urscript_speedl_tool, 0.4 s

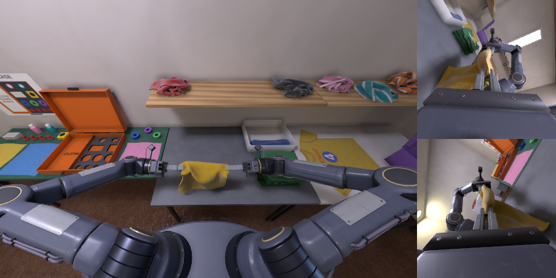R 89 550 320, -100 9 -1, 7 87 50, 7. L -120 549 320, 100 8 0, 7 -87 -50, 10. Base. Head 0 48. Camera 774, 0 74 67, 100 0 0

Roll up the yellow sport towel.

speedl(in_tool([0.010, -0.009, -0.001, 0.02, 0.01, 0.68]), a=5) # right
rq_move(246) # right
speedl(in_tool([0.009, 0.005, -0.001, -0.02, 0.01, -0.68]), a=5) # left
rq_move(243) # left
set_base([0.000, 0.000, 0.000])
set_head([0.00, 0.00])
